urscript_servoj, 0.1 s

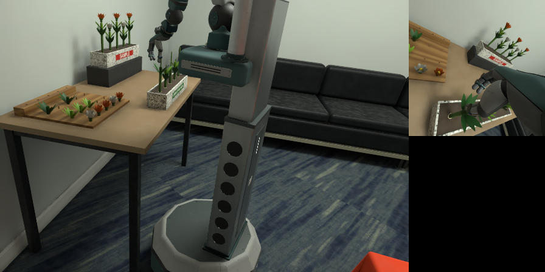R joints 23 20 141 -18 -1, 446 -147 1007, -1 -1 -100, 93 -37 -1, 37, tips 15 21 124, 24 73 125, 7 73 125. Torso joints 752. Base. Camera -341 1052 1281, 34 -84 -43, -90 -42 11
servoj([0.3976, 0.3552, 2.4640, -0.3182, -0.0226])
rq_move(157)
set_thumb([0.015, 0.021, 0.124])
set_index([0.024, 0.073, 0.125])
set_middle([0.007, 0.073, 0.125])
set_torso([0.752])
set_base([0.000, 0.000, 0.0000])

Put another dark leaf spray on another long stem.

servoj([0.3751, 0.4030, 2.4411, -0.3467, -0.0108])
rq_move(158)
set_thumb([0.015, 0.020, 0.124])
set_index([0.024, 0.072, 0.125])
set_base([0.000, 0.000, 0.0002])
